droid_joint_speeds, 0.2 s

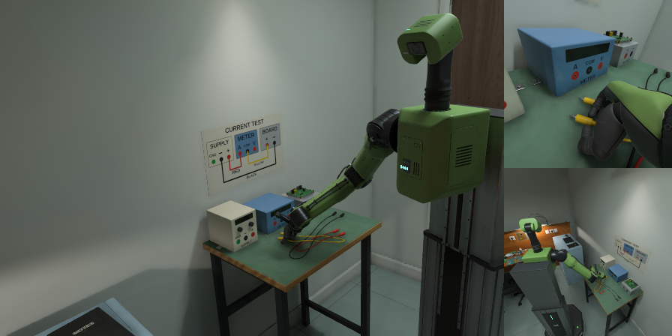R joints -22 45 88 -77 151, 268 -584 -4, 35 -28 -89, -62 -78 1, 8, tips 18 31 106, 18 63 108, 6 43 74, -10 40 66. Torso joints 788. Base. Camera 869 796 801, -32 -90 -29, -93 35 -8

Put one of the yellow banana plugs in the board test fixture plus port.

[-0.01, 0.01, 0.02, -0.01, 0.01, 0.93, 0.000, 0.011, -0.004, 0.003, -0.010, -0.001, 0.000, 0.000, 0.000, 0.000, 0.000, 0.000, 0.000, 0.000, 0.000, 0.00]
